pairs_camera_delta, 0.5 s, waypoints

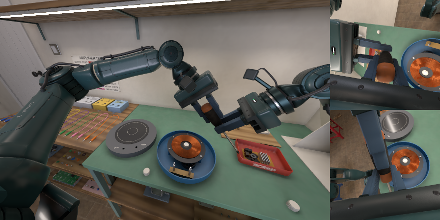R 165 48 333, -66 49 57, 35 -46 81, 26. L 143 18 329, 61 77 19, -71 43 56, 29. Base. Camera 482, 0 -86 -51

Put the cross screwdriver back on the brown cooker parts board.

R: position x=+0 y=-1 z=+0 rotation rx=+0.1 ry=+0.5 rz=+0.4 grip=-26 | L: position x=-1 y=+0 z=-1 rotation rx=-0.2 ry=+0.1 rz=+0.1 grip=+26 | base forward=+0 left=+0 turn_left=+0.0
